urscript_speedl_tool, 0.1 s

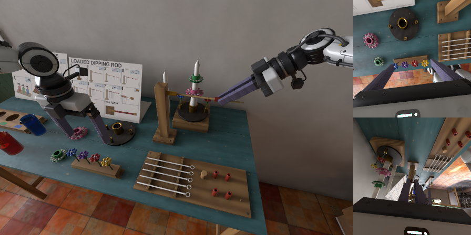R 160 298 411, -69 71 16, -23 0 -97, 15. L -302 383 318, 0 100 0, 98 0 -22, 128. Base. Camera 553, 0 68 73, 100 0 0

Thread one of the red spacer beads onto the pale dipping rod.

speedl(in_tool([-0.141, 0.007, 0.140, 0.00, 0.00, 0.00]), a=5) # right
rq_move(254) # right
speedl(in_tool([0.000, 0.000, 0.000, 0.00, 0.00, 0.00]), a=5) # left
rq_move(0) # left
set_base([0.000, 0.000, 0.00])
